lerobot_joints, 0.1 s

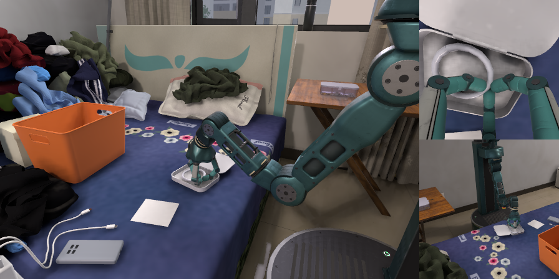R joints 8 22 103 -12 -87 -165, 534 -86 424, 0 0 -100, -90 44 0, 8, tips 0 -14 136, 10 6 136, -10 6 136. Torso joints 200. Camera 220 572 903, 36 -84 -40, -92 -40 1
{"j1.pos": 7.8, "j2.pos": 22.1, "j3.pos": 103.3, "j4.pos": -11.8, "j5.pos": -86.9, "j6.pos": -165.4, "grip.pos": 5, "thumb_x.pos": 0.0, "thumb_y.pos": -13.7, "thumb_z.pos": 136.2, "index_x.pos": 10.1, "index_y.pos": 5.8, "index_z.pos": 135.8, "middle_x.pos": -9.8, "middle_y.pos": 5.7, "middle_z.pos": 136.0, "t1.pos": 200.3}

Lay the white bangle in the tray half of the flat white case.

{"j1.pos": 7.8, "j2.pos": 21.8, "j3.pos": 102.9, "j4.pos": -11.8, "j5.pos": -86.1, "j6.pos": -165.3, "grip.pos": 0, "thumb_x.pos": 0.0, "thumb_y.pos": -10.0, "thumb_z.pos": 134.2, "index_x.pos": 9.0, "index_y.pos": 2.7, "index_z.pos": 134.0, "middle_x.pos": -8.8, "middle_y.pos": 2.7, "middle_z.pos": 134.0, "t1.pos": 200.3}
